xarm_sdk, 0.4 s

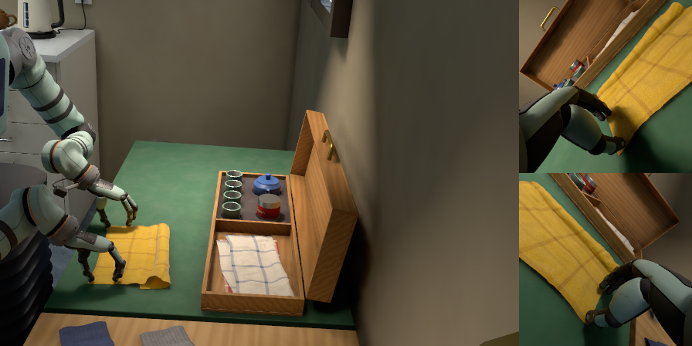R 367 -145 800, 15 1 -99, 99 8 15, 36, tips 12 14 105, 18 63 105, 3 63 105. L 347 81 799, 16 1 -99, -98 -8 -16, 37, tips 13 -15 105, 18 -63 105, 3 -65 105. Base. Camera 630 -1145 1483, 3 92 -40, 100 0 8
right.set_servo_cartesian([367.0, -145.0, 799.7, 171.2, 0.0, 94.5])
right.set_gripper_position(385)
right.move_thumb(12.5, 14.0, 104.6)
right.move_index(17.9, 62.8, 105.1)
right.move_middle(3.2, 63.5, 105.0)
left.set_servo_cartesian([347.0, 80.6, 799.4, -170.7, 0.0, -85.5])
left.set_gripper_position(389)
left.move_thumb(12.5, -14.6, 104.6)
left.move_index(17.7, -63.3, 105.4)
left.move_middle(3.3, -64.7, 105.1)
base.move(0.0, 0.0, 0.0)

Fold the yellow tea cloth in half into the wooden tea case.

right.set_servo_cartesian([367.3, -135.9, 803.4, 175.7, 0.3, 94.5])
right.set_gripper_position(381)
right.move_thumb(12.7, 14.6, 104.6)
right.move_index(18.0, 63.4, 105.7)
right.move_middle(3.2, 63.4, 105.6)
left.set_servo_cartesian([348.2, 72.2, 803.7, -175.8, -0.1, -85.0])
left.set_gripper_position(377)
left.move_thumb(13.3, -14.9, 104.5)
left.move_middle(3.3, -64.0, 105.1)
base.move(0.1, 0.0, 0.0)
